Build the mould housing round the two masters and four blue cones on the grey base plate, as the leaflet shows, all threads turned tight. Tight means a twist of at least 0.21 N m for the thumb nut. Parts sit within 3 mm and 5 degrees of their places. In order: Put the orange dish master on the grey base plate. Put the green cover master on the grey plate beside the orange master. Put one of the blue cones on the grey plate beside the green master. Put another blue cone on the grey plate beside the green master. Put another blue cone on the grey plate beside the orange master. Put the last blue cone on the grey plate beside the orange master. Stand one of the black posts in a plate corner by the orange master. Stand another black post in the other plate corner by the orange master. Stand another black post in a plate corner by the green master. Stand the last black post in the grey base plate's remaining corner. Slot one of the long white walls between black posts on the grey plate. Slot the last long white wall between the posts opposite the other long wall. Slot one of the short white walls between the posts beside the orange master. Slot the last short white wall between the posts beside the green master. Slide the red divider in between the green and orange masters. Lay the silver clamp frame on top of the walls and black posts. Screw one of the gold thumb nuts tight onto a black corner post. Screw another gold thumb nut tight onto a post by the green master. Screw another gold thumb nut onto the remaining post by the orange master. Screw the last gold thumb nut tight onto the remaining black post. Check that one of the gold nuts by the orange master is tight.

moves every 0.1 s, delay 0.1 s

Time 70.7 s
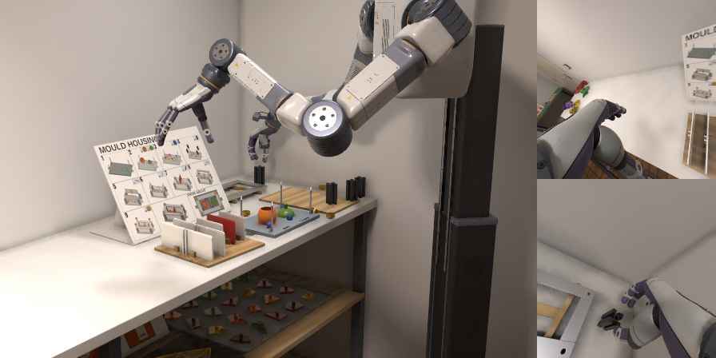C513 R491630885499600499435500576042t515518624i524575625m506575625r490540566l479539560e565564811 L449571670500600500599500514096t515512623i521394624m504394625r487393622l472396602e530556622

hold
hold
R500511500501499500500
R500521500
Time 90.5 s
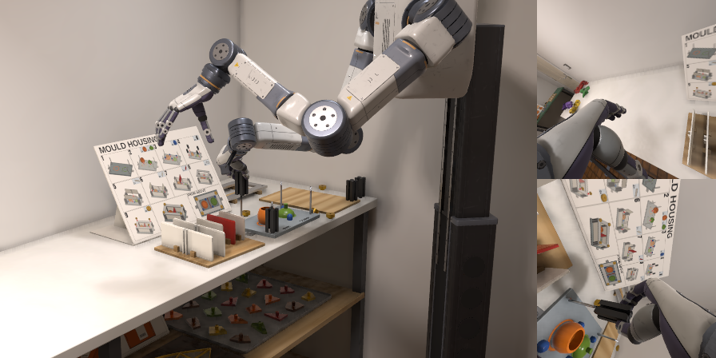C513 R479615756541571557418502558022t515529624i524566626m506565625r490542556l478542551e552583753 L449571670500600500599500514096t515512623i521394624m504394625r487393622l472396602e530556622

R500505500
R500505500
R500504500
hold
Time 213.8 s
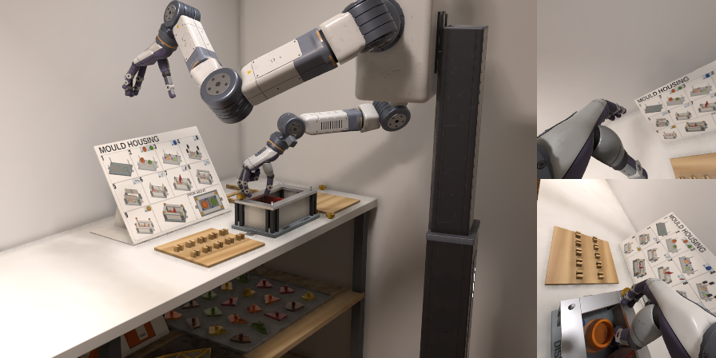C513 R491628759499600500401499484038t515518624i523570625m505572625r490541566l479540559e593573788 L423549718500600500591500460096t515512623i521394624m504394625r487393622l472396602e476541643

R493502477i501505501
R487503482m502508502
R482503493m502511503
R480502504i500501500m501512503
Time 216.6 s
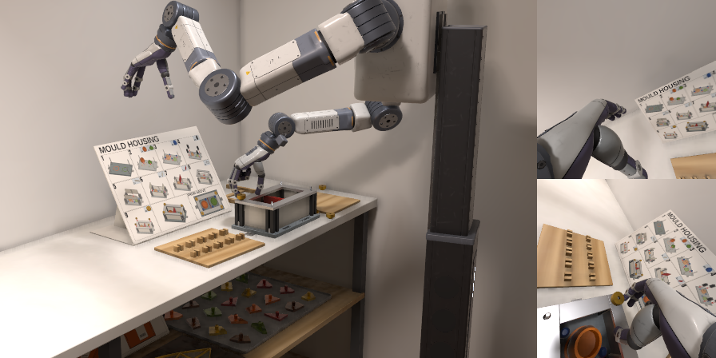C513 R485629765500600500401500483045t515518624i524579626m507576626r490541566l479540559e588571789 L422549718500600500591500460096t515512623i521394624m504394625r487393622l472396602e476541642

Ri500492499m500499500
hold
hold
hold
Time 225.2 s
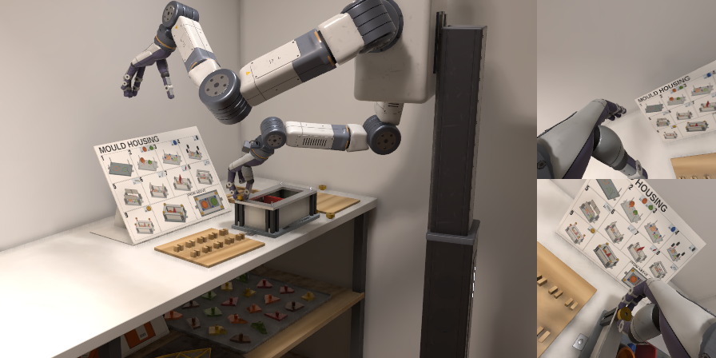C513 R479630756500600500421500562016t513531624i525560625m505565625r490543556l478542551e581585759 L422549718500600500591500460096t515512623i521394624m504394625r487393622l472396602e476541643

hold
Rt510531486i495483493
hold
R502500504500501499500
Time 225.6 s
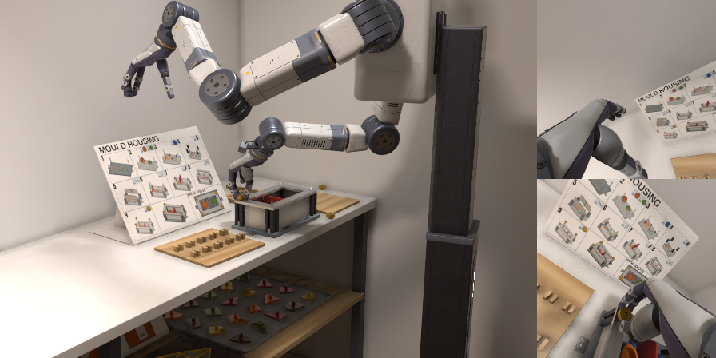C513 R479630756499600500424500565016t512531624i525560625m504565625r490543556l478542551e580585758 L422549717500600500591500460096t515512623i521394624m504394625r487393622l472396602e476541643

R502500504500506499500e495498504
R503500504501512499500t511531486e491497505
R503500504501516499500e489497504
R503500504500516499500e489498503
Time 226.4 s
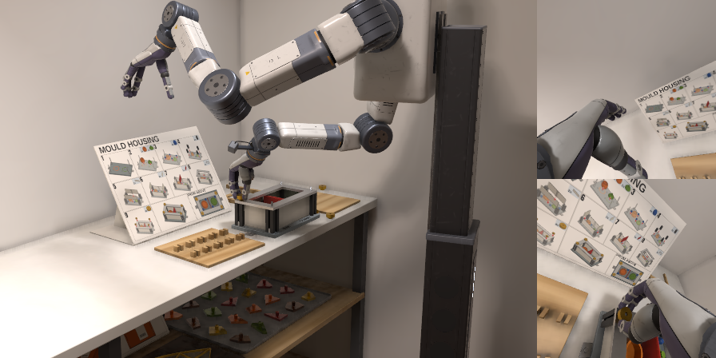C513 R479629756499600500439500579017t512531624i525560625m506565625r490543556l478542551e575583760 L422549718500600500591500460096t515512623i521394624m504394625r487393622l472396602e476541643

R503499503t510524491i497486495m500485494e499499504
Rt503509498i499495498m500495498e499498507
R503499503t500499500i500501500m499501500
R503499503t500497500i499503500m499503500
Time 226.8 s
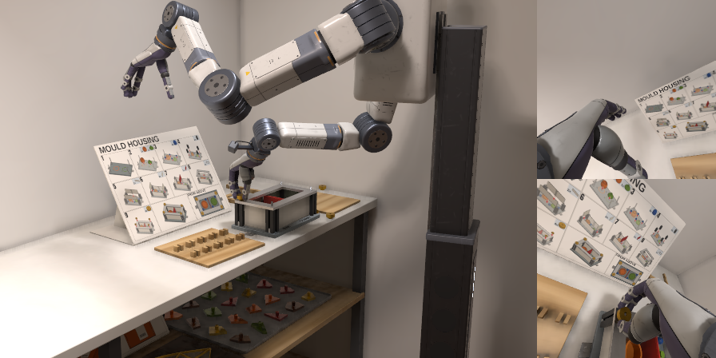C513 R479629756500600500440500580019t512530624i526561626m506566625r490543556l478542551e575583761 L422549718500600500591500460096t515512623i521394624m504394625r487393622l472396602e476541643

Rt500495500i500505500m499505500
Rt501493500i500508499m500507500r500498503l500498504
R500500499500500500500t502494500i499508499m501502500r500499503l500499503
Rt502497500i497506499m501500500r500498506l501498506
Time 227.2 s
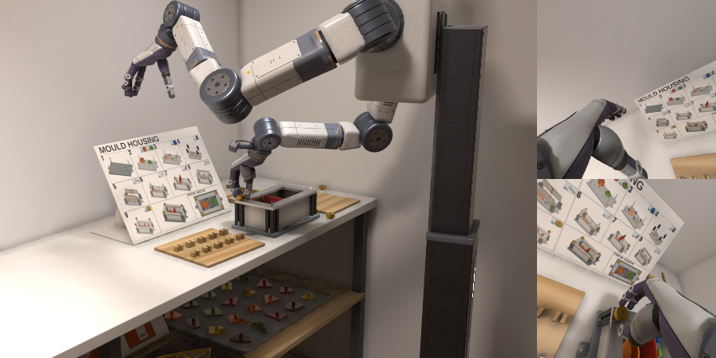C513 R480629757500600500440500580033t513523624i526570625m506572625r490542558l478540553e575583761 L422549718500600500591500459096t515512623i521394624m504394625r487393622l472396602e476541643

R499500499i498501500r500499503
Rt501501500l500500503
Ri500498501r500500502l500500502
R500493500l500500502
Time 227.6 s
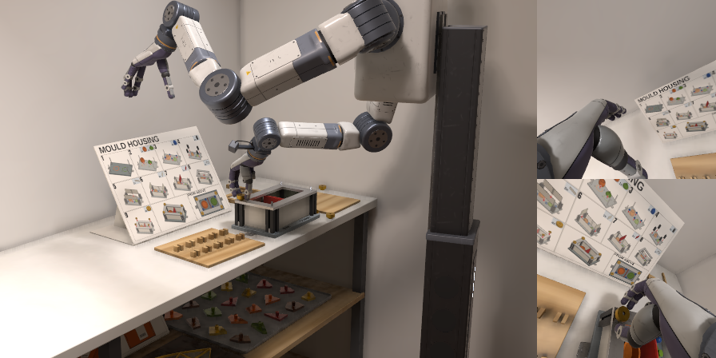C513 R479629757500600500440500580033t515523624i524571625m506571625r490541562l478540557e575583761 L422549718500600500591500460096t515512623i521394624m504394625r487393622l472396602e476541643

R500481500i500499500r500500502
R503468501r500500502
R509460503r500500502l501500501e501497510
R521460508500501500500t500497500i500503500m500503500
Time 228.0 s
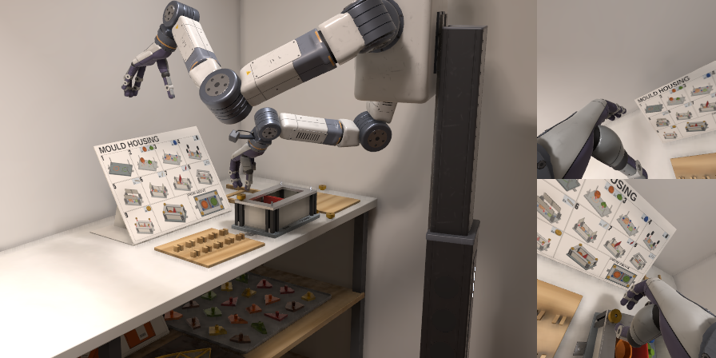C513 R481618757500600500440500580032t515523624i524570625m506571625r490541565l478539559e575582763 L422549718500600500591500460096t515512623i521394624m504394625r487393622l472396602e476541643

R536468514500503500500r500499501
R549480519500505499500r500499501
R556492521500506499500
R559498522500505499500e555493518
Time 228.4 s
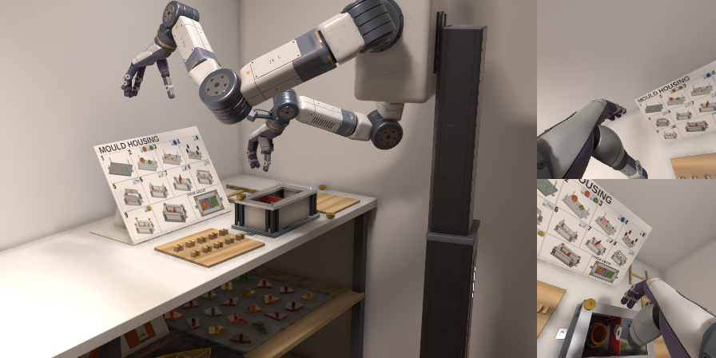C513 R499608764500600500445500584038t515520624i524573625m506573625r490540566l479539560e589582769 L422549718500600500591500460096t515512623i521394624m504394625r487393622l472396602e476541642

R560501523500505499500e559488520
R559501522500505500500e559483518
R558501522500505500500
R557503522500505499500
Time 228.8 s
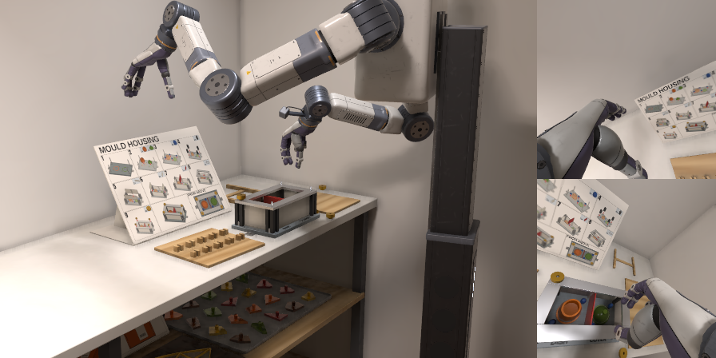C513 R524608774500600500451500587038t515520624i524573625m506573625r490540566l479539560e615575777 L422549718500600500591500460096t515512623i521394624m504394625r487393622l472396602e476541643

R555508521500506499500
R549517518500505500500
R537526514500504500500e537474504
R525535510e522484500
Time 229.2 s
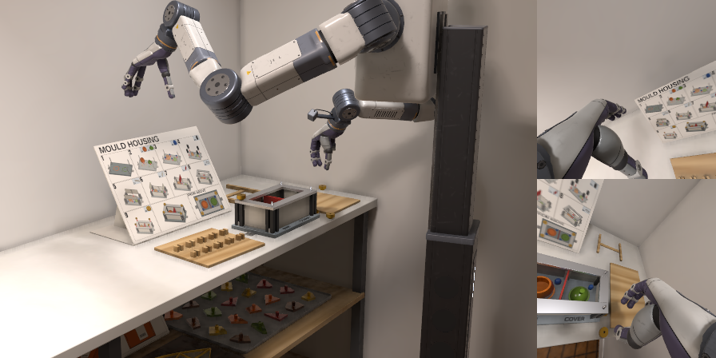C513 R544615781500600500457500590038t515520624i524573625m506573625r490540566l479539560e636563780 L422549718500600500591500460096t515512623i521394624m504394625r487393622l472396602e476541643

R514540506e510495495
R507544503e503503491
R503544500e497509489
R501540499e495511489
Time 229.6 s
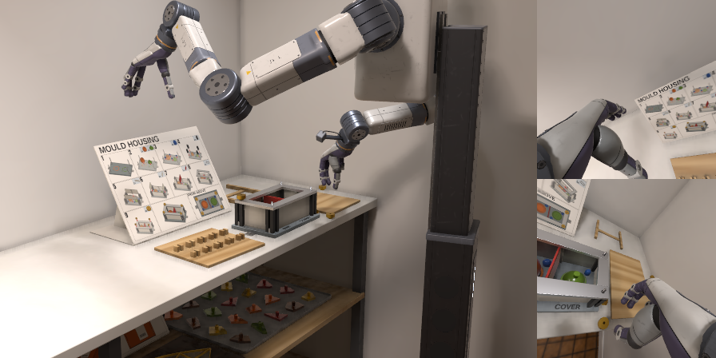C513 R548632783500600500458500591038t515520624i524573625m506573625r490540566l479539560e638563777 L422549718500600500591500460096t515512623i521394624m504394625r487393622l472396602e476541643

R500533500e494509491
R500521500
R500509500
hold
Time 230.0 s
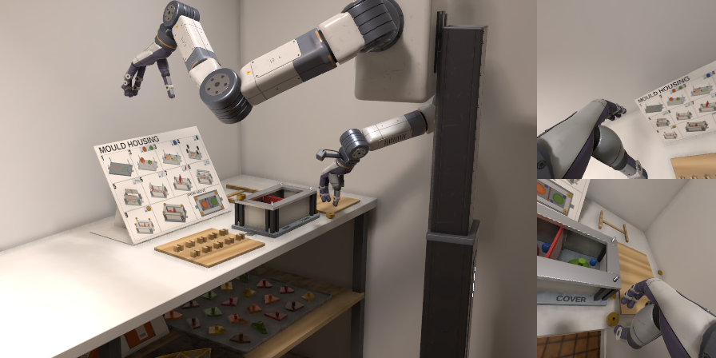C513 R548642783500600500458500591038t515520624i524573625m506573625r490540566l479539560e636566774 L422549718500600500591500460096t515512623i521394624m504394625r487393622l472396602e476541643

R500500500
hold
R500506500
R500516500
R500522499501500500500
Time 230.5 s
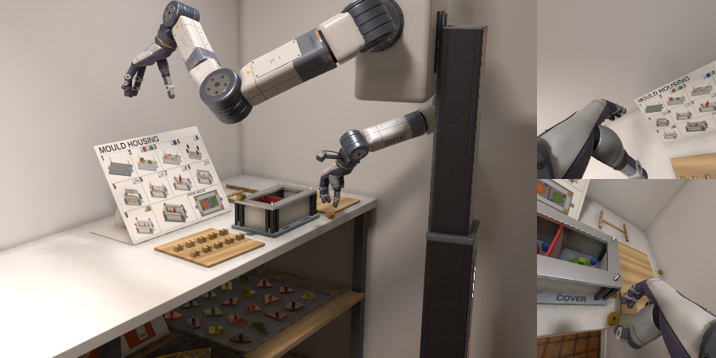C513 R548644783500600500458500591038t515520624i524573625m506573625r490540566l479539560e636567773 L422549718500600500591500460096t515512623i521394624m504394625r487393622l472396602e476541642

R500522500
R500516500t500505500i500495500m500495500
R500509500
Rt500505500i500495500m500495500
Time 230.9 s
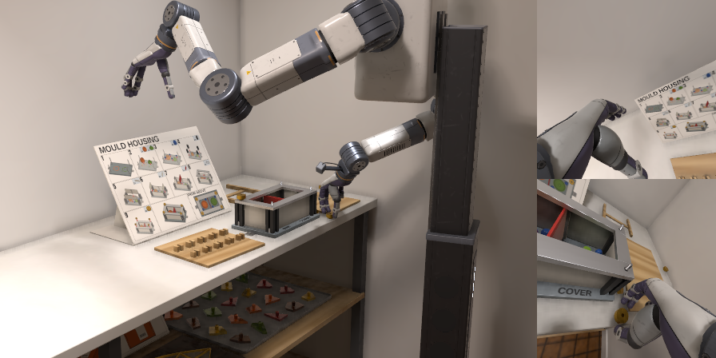C513 R548651783500600501458499591034t515522624i524571625m506571625r490540566l479539560e634569771 L422549718500600500591500460096t515512623i521394624m504394625r487393622l472396602e476541642

Rt500504500i500495500m500495500
Rt500503500i500495500m500495500
Rt500503500i500495500m500495500
Rt500504500i500494500m500495500
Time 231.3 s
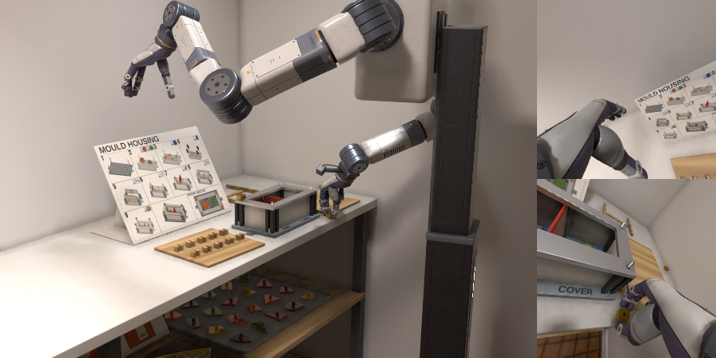C513 R548652783500600501458499591024t515526624i524565626m506565625r490540566l479539560e634569771 L422549718500600500591500460096t515512623i521394624m504394625r487393622l472396602e476541642

Rt500499500i500500499m500495500
Rt500503499i499498499m500499499
Rt501509498i499496498m500498498r500500498l500500498
Rt501513497i499494499m500497498r500500497
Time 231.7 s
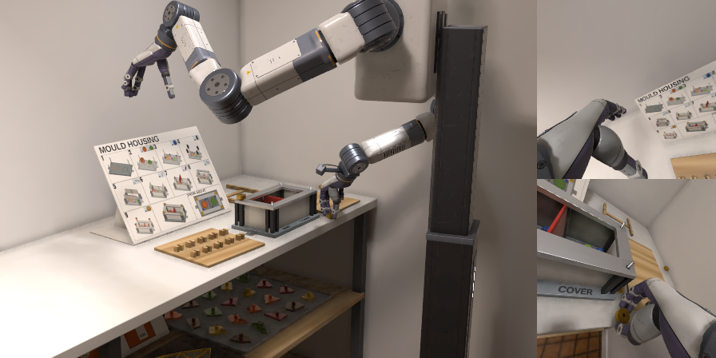C513 R548652783500600501458499591022t515526624i524564625m506563626r490540566l479539560e634569771 L422549718500600500591500460096t515512623i521394624m504394625r487393622l472396602e476541642

Rt501510498i499495499l501500497
Rr500500497
R500493500r500500497l501500497
R500480500e505493509
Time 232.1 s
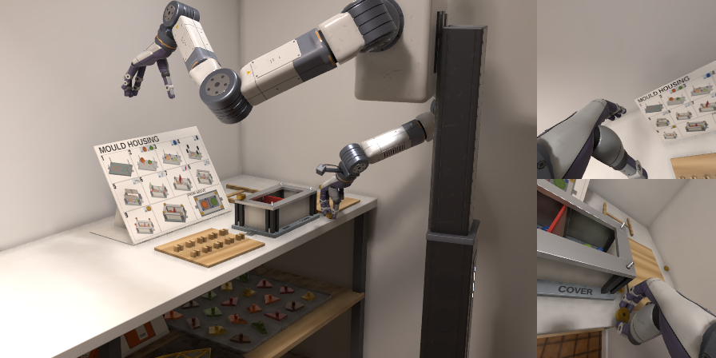C513 R548652783500600501458499591020t515528624i524564625m506563625r490540562l479539557e634569771 L422549718500600500591500460096t515512623i521394624m504394625r487393622l472396602e476541642

R500466501r500500497l500500498
R500456500r500500497l500500498
R496451501
R491452504500501500500t502511497i499493498m500496498r500501498l500501498e498493514
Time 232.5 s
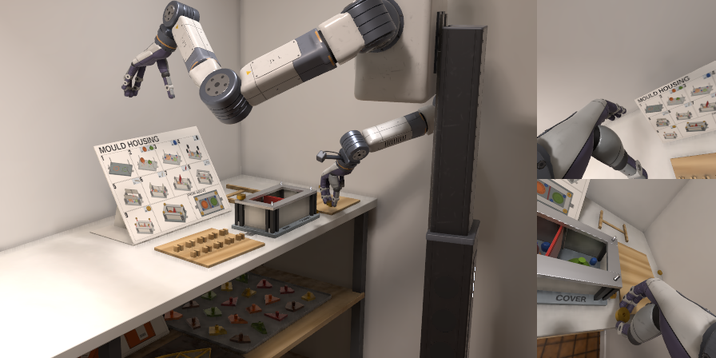C513 R548637783500600501458499591020t515528624i523564625m506563625r491540559l479539554e638564775 L422549718500600500591500460096t515512623i521394624m504394625r487393622l472396602e476541643

R478462510500504500500t502512497m500495498e483505511
R462477517500508500500e464521504
R451490521499510500500r499501499l500501499e450529499
R447494523499510499500e444528498
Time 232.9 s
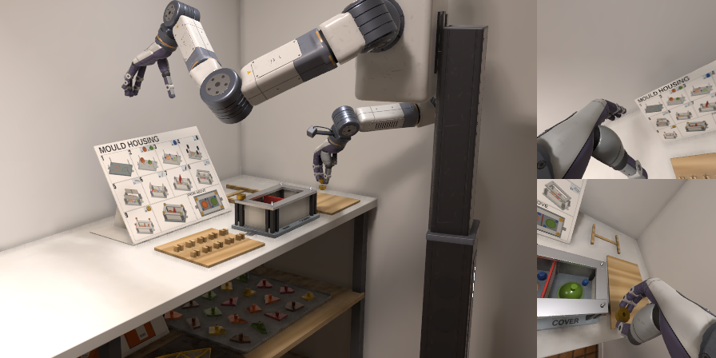C513 R537623788500600501465499594020t515528624i524564625m507562625r491541557l479540552e625570778 L422549718500600500591500460096t515512623i521394624m504394625r487393622l472396602e476541643

R447495523500510499500e441523497
R448495522500510500500t501512497r500501499l500501499e441517497
R457498519500508501500e451511498
R471505513501506500500e468506498
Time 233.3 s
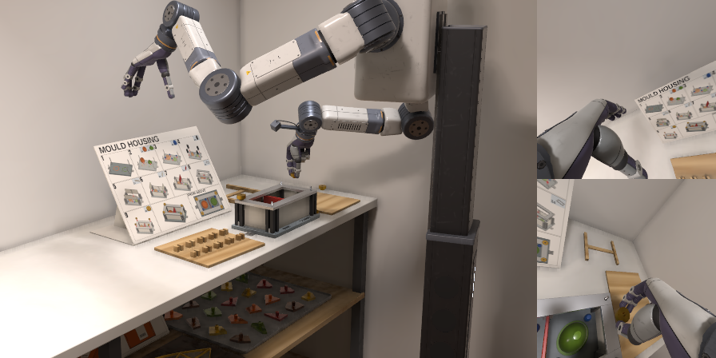C513 R515621797500600500479500598020t515528624i524564625m507562625r490542556l478542551e602578777 L422549718500600500591500460096t515512623i521394624m504394625r487393622l472396602e476541642

R485509507501503500500e483504497
hold
Rt501510498m499496499r500501500
Rt501508498i500495499m499497499
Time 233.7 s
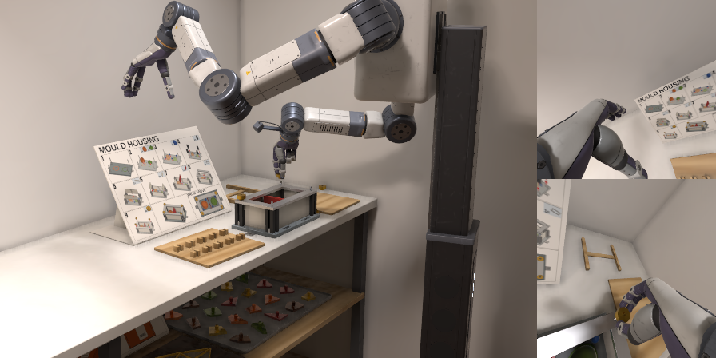C513 R509624800501600500482500598020t515528624i524564625m507562625r490542556l478542551e597579776 L422549718500600500591500460096t515512623i521394624m504394625r487393622l472396602e476541643

hold
Rm500497499
R501501500500500501500i499494498
R502502499
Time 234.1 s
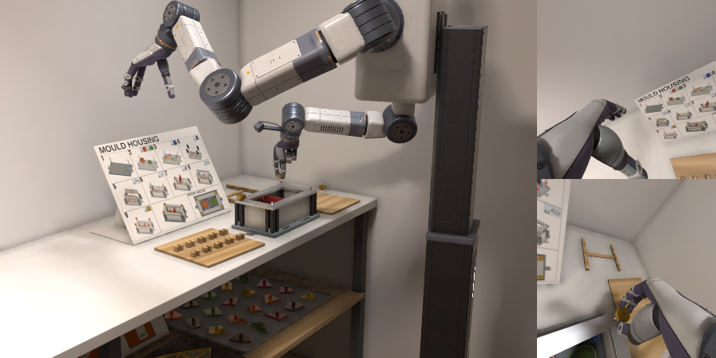C513 R509624800500600500482500598020t515528624i524564626m506562625r490543556l478542551e598579776 L422549718500600500591500460096t515512623i521394624m504394625r487393622l472396602e476541643

R502504499499501501500
R500505500t501509498
R500505500500500500500t501510498
R499505500m500497499
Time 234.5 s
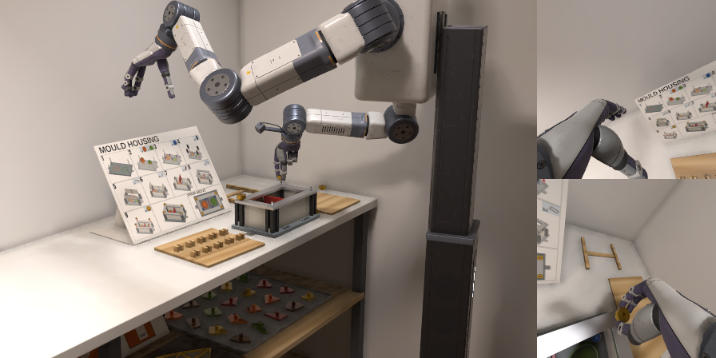C513 R510626800499600500483500599020t515528624i524563625m506562625r490543556l478542551e598579776 L422549718500600500591500460096t515512623i521394624m504394625r487393622l472396602e476541643

R500505500
R500505500t502510497i498493498m500496498
R500505500
R500504500t502511497
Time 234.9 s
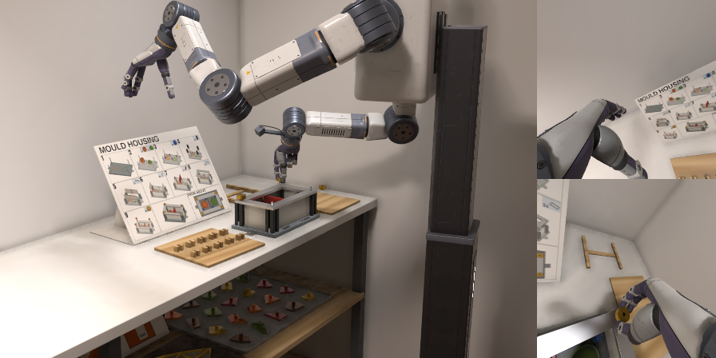C513 R510628800499600500483500599020t515528624i524564625m506562625r490543556l478542551e598579775 L422549718500600500591500460096t515512623i521394624m504394625r487393622l472396602e476541643

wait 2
Rt501509498i499494498m500497499
Rt500503500i500498500m500499500
Rt500499500i500501500m500501500
Rt500497500i500503500m500503500
Rt500495500i500505500m500505500
R500500499t500489500i500511500m500513500r500500503l501498502
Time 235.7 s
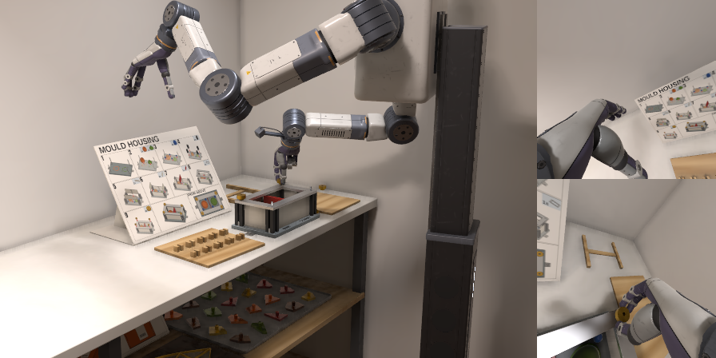C513 R510628800499600500483500599024t515526624i524566626m506564625r490543556l478542551e598579775 L422549718500600500591500460096t515512623i521394624m504394625r487393622l472396602e476541643

R500499493t500493500i500509500m500511500r500499504l500499503
R502499487m500507500r500498507l501498506
R509500490500500499500i500501500r500499504l500499503
R516500495r499501503
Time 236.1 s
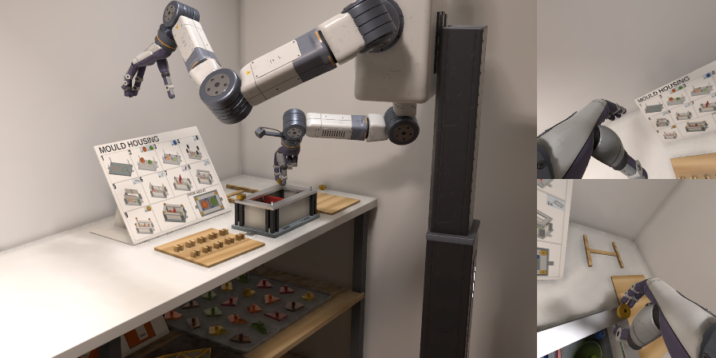C513 R510628797499600500483500599043t515518624i524578626m506576625r490541561l479540555e600580773 L422549718500600500591500460096t515512623i521394624m504394625r487393622l472396602e476541643

R518501493r500500502l500500502
R515501486i499493499r500500502l500500503
R507501481i498491499l500500502e505501495
R497500479i499489498r500500502l500500502
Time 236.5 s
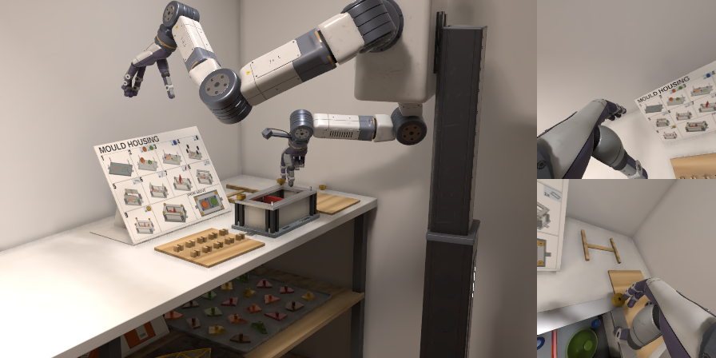C513 R517628794500600500483500599045t515518624i524582626m506575625r490541564l478540558e605580772 L422549718500600500591500459096t515512623i521394624m504394625r487393622l472396602e476541643

R485500483i500490499r500499501
R478500489i501494499r500499501
R478501496i501501500r500499501
R479500500i501504501
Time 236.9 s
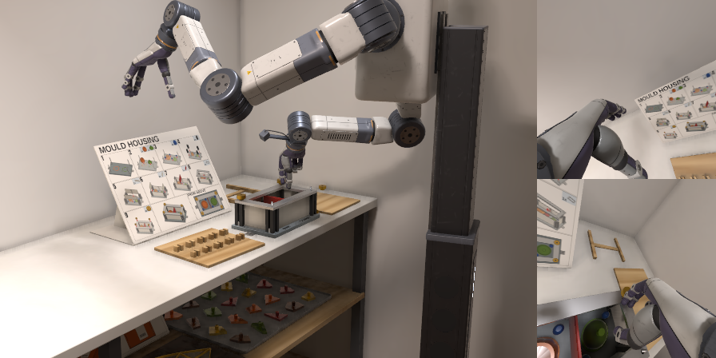C513 R512628788500600500483500599038t515518624i523570624m505573624r490540566l478540559e598582769 L422549717500600500591500460096t515512623i521394624m504394625r487393622l472396602e476541642

R480501507m502505502
R484502514i500503501m502507502
R493502520m502508502
R504502521m501509502
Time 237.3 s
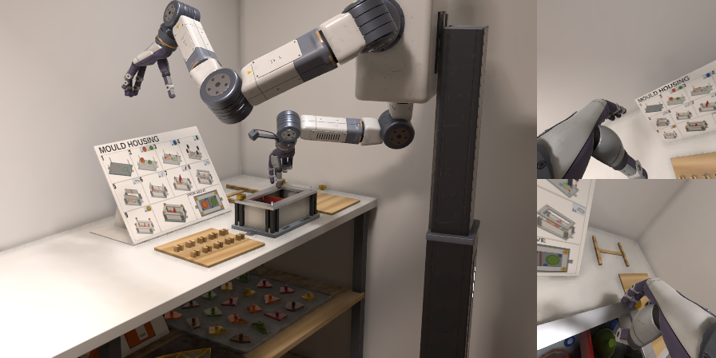C513 R504628790500600500483500599040t515518624i524575625m507571624r490540566l478540559e592582770 L422549717500600500591500460096t515512623i521394624m504394625r487393622l472396602e476541642

R514502517m500508502
R521501511e520495509
R525500506
R523500501m499497499
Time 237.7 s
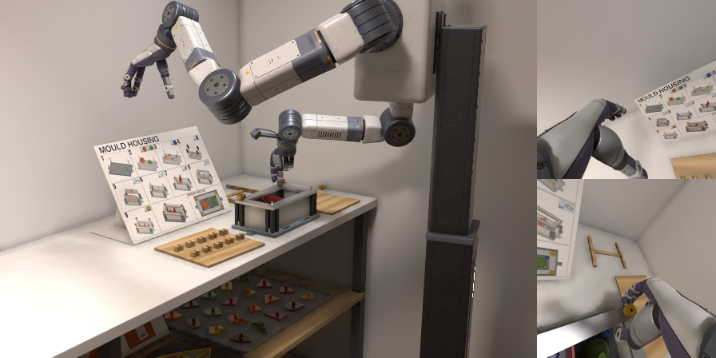C513 R510628796500600500483500598045t515518624i524577626m507581627r490540566l478540559e599580774 L422549718500600500591500460096t515512623i521394624m504394625r487393622l472396602e476541643

R519501494m499496499
R515501486i499494499m499495499
R506500481i499492499
R497500479i499490499
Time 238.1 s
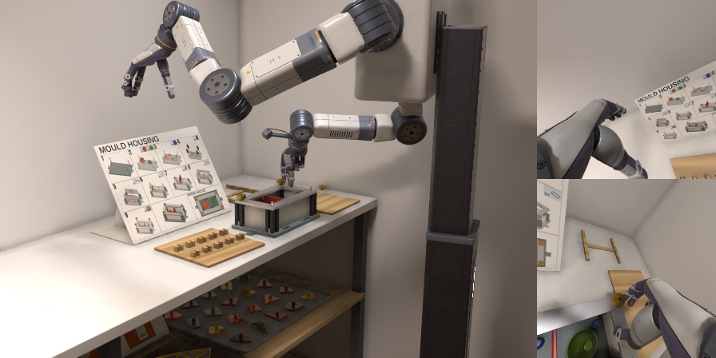C513 R517629794500600500483500599046t515518624i524581626m506577626r490540566l478540559e605580772 L422549718500600500591500459096t515512623i521394624m504394625r487393622l472396602e476541643

R486500483i500490499
R478500489
R476501495i501500500
R478500500i501503501
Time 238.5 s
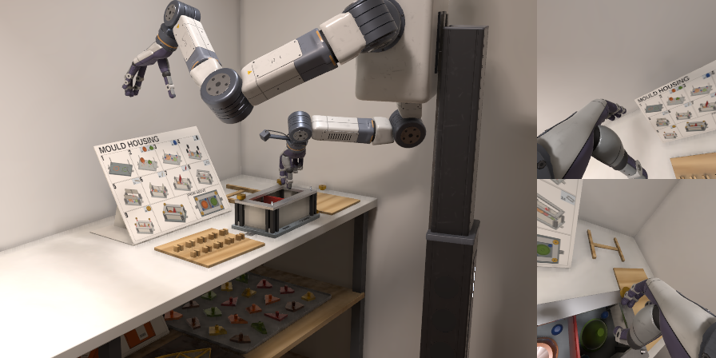C513 R512628788500600500483500599039t515518624i523571625m505573625r490540566l478540559e598582769 L422549717500600500591500460096t515512623i521394624m504394625r487393622l472396602e476541642

R480501507i501504501m501505501e482500504
R485502514m502507501e487498509
R494502520m502508502
R504502521m501509502
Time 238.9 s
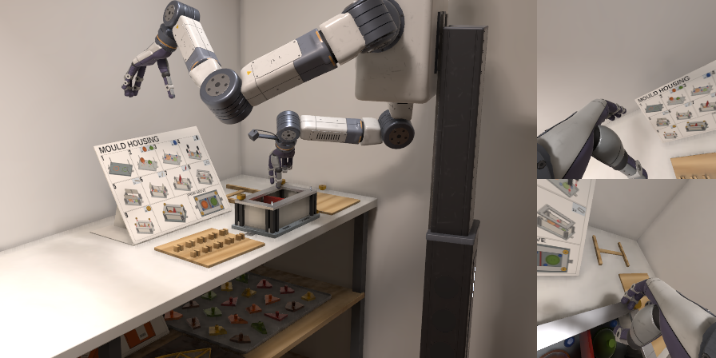C513 R504628790500600500483500599039t515518624i524575626m506571624r490540566l478540559e592582771 L422549717500600500591500460096t515512623i521394624m504394625r487393622l472396602e476542642

R514502517m500509502
R521501511
R525501505
R523500501m499498500
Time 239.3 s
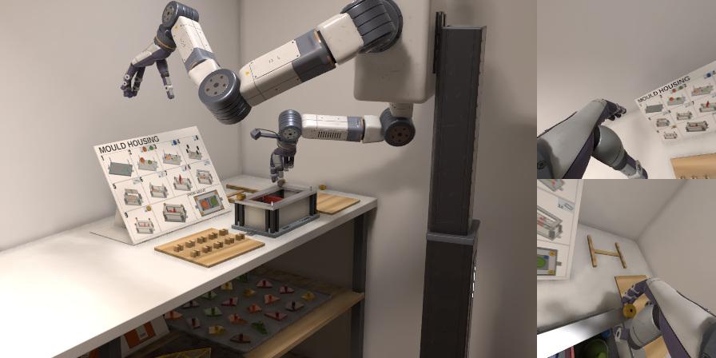C513 R510629796500600500483500598045t515518624i524576626m507581626r490540566l478540559e599580773 L422549718500600500591500460096t515512623i521394624m504394625r487393622l472396602e476541643

R520501494m499496499
R515501486i498494499m499495499
R506500481i498492499
R496500479i499490499m500498500
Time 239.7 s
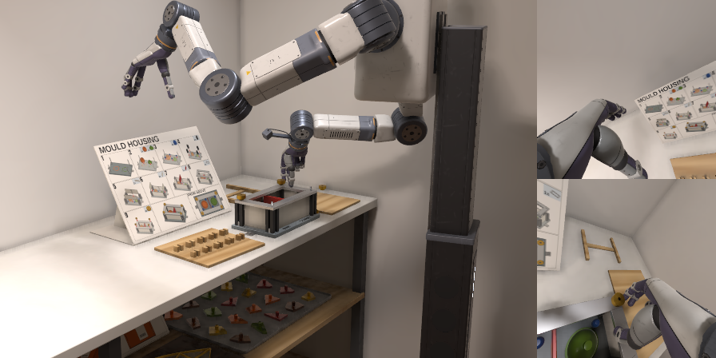C513 R517629794500600500483500599046t515518624i524581626m506577625r490540566l478540559e605580772 L422549718500600500591500459096t515512623i521394624m504394625r487393622l472396602e476541643

R486500483i500490499e486504494
R478500489e481503497
R477501496i501500500
R478500500i501503500
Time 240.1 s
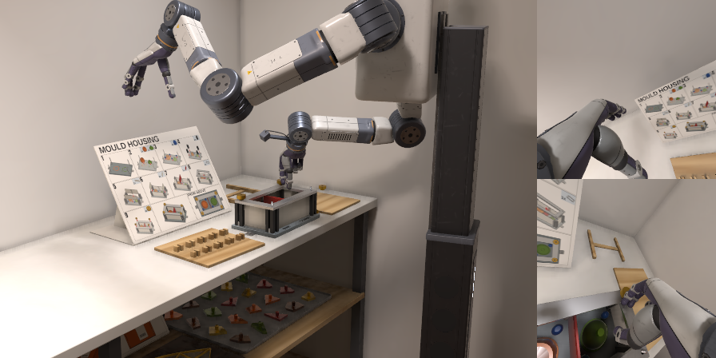C513 R512629788500600500483500599038t515518624i523571625m505573625r490540566l478540559e598582769 L422549717500600500591500460096t515512623i521394624m504394625r487393622l472396602e476541642

R480501507i501504500
R484502514i500503501m502507502
R494502519i500502501m502508502
R504502521m501509502
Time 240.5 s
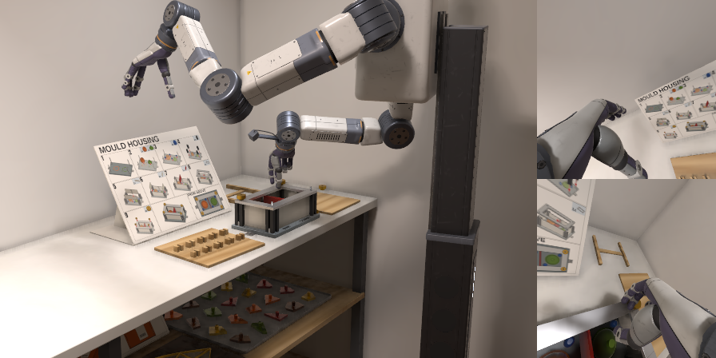C513 R504628790500600500483500599039t515518624i524575625m507571624r490540566l478540559e592582770 L422549717500600500591500460096t515512623i521394624m504394625r487393622l472396602e476541642

R514502517m500509502
R521501512
R524501505
R523500500m499497499
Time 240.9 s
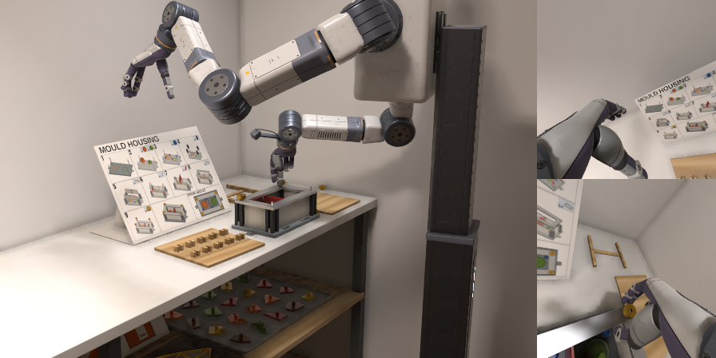C513 R510629796500600500483500598045t515519624i524576626m507581626r490540566l478540559e599580773 L422549718500600500591500460096t515512623i521394624m504394625r487393622l472396602e476541643

R520501494m499495499e519497502
R515501487i498494499
R506500481i498492499
R497500479i499490499
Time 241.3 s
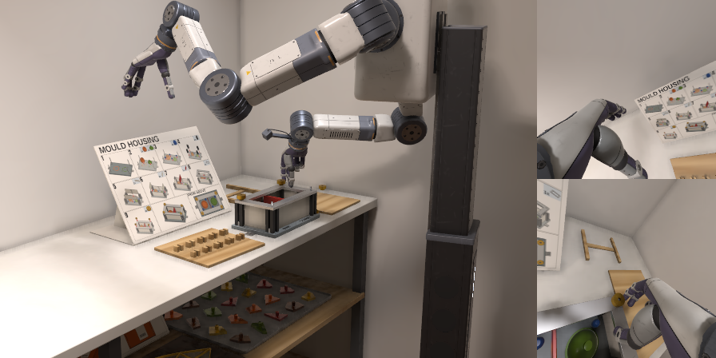C513 R517629794500600500483500599045t515518624i523581626m506576625r490540566l478540559e605580772 L422549718500600500591500460096t515512623i521394624m504394625r487393622l472396602e476541643

R486500482i501490499m500499500
R478500488i501493499
R476501495i502499500
R478500501i501503500
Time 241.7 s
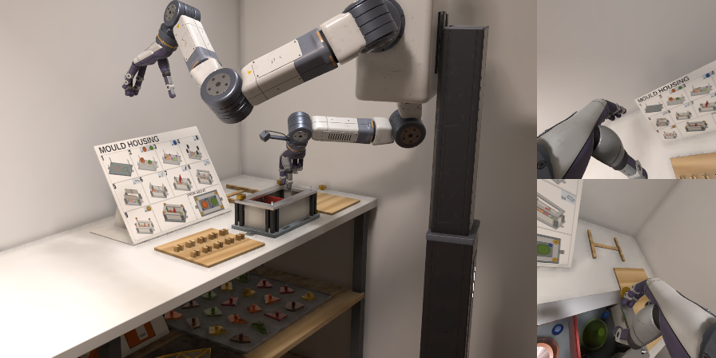C513 R512629788500600500483500599038t515518624i523570625m505573625r490540566l478540559e598582769 L422549717500600500591500460096t515512623i521394624m504394625r487393622l472396602e476541643

R480501507i501505501m501505501
R485502514m502507501
R495502519m501508501
R504502521m501509502e505495513
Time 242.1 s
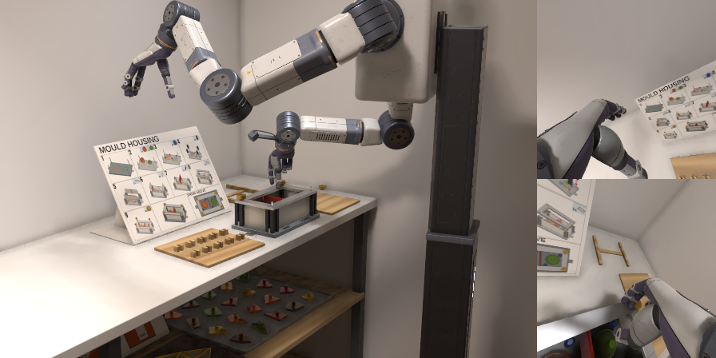C513 R504629790500600500483500599039t515518624i524575625m507571624r490540566l478540559e592582770 L422549717500600500591500460096t515512623i521394624m504394625r487393622l472396602e476541642

R514502517m500508502
R522501512m499506502
R525500505
R522500500m499498500
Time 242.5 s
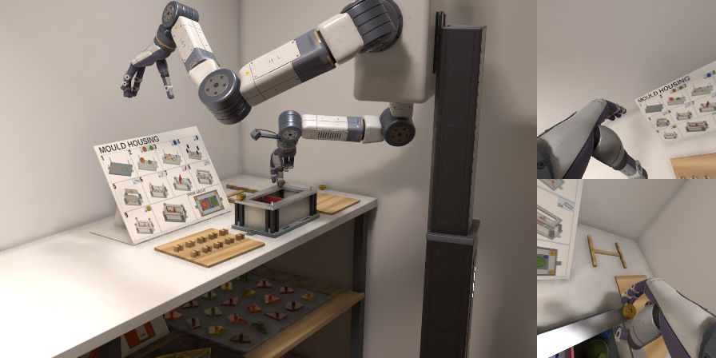C513 R510629796500600500483500598045t515518624i524576626m507581626r490540566l478540559e599580773 L422549718500600500591500460096t515512623i521394624m504394625r487393622l472396602e476541643

R519501494m500496499
R515501488i498494499m500495499
R510500489i498491499
Ri498489499
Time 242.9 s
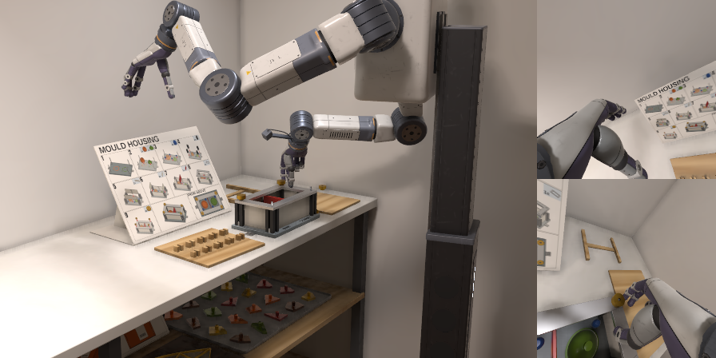C513 R517629794500600500483500599045t515518624i524581626m507577626r490540566l478540559e605580772 L422549718500600500591500460096t515512623i521394624m504394625r487393622l472396602e476541643

Ri499493499
hold
Ri501498500
hold
